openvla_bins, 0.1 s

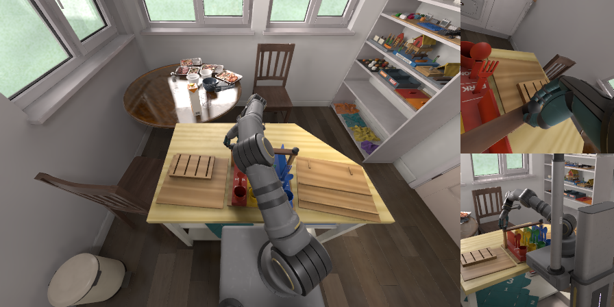R 14 -37 766, 0 63 78, -91 32 -26, 22, tips 13 20 105, 18 54 106, 4 54 106. Base. Head 0 52. Camera 750, 0 -62 -78

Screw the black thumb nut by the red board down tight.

128 127 128 128 150 155 22 128 129 127 128 128 128 128 128 128 128 128 128 128 128
